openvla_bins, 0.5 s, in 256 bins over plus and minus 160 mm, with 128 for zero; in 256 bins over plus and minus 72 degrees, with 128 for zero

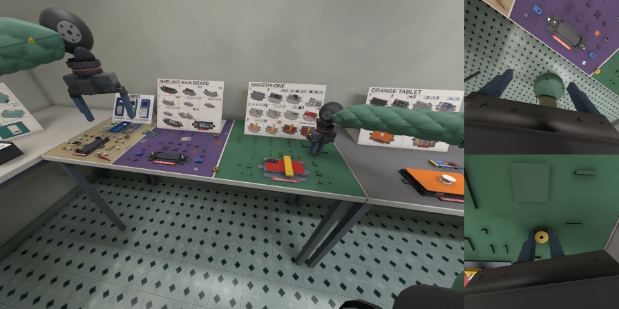R 413 -11 776, 0 79 61, 100 -4 7, 25. L -386 -124 493, 0 79 61, 98 -10 14, 110. Base. Camera 484, 0 -79 -62

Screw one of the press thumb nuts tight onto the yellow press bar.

124 110 112 128 129 129 48 128 128 128 128 128 128 255 128 128 128
